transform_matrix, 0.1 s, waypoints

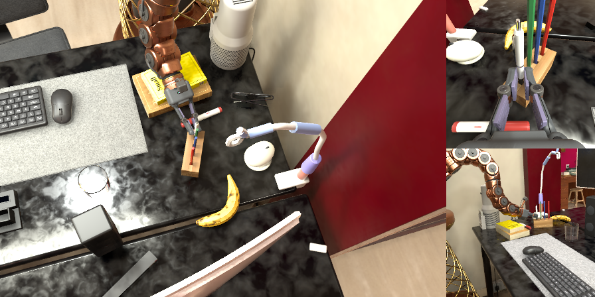R 713 -106 85, 91 18 -38, 19 -98 1, 9. Camera 1203 -280 1309, -31 18 -93, 28 96 9
matrix: 0.370 0.194 0.908 0.713 0.080 -0.981 0.177 -0.106 0.925 0.007 -0.379 0.085; gripper: 0.009

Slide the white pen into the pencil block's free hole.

matrix: 0.386 0.193 0.902 0.713 0.082 -0.981 0.175 -0.105 0.919 0.007 -0.395 0.070; gripper: 0.001
